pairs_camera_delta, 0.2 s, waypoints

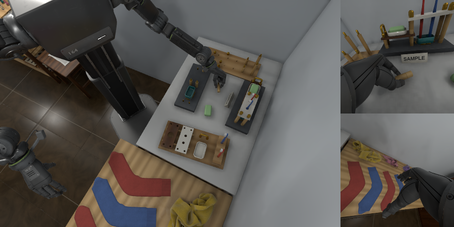R -378 215 640, 8 39 92, 54 76 -37, 81, tips 13 -10 103, 18 89 104, 3 90 105, -11 90 102, -24 88 86. L 277 -156 1083, 4 80 60, -99 -2 10, 5, tips 13 -26 105, 13 -50 106, 6 -37 57, -8 -35 51, -18 -34 46. Base. Camera 978, -8 -39 -92

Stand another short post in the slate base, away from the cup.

R: position x=+0 y=+0 z=+0 | L: position x=-7 y=-24 z=-47 rotation rx=+2.8 ry=+1.6 rz=+0.8 grip=-5 thumb thumb_x=+0 thumb_y=-6 thumb_z=-1 index index_x=+1 index_y=+5 index_z=-1 middle middle_x=+0 middle_y=+0 middle_z=+0 ring ring_x=+0 ring_y=+0 ring_z=+0 little little_x=+0 little_y=+0 little_z=+0 | base forward=+0 left=+0 turn_left=+0.0
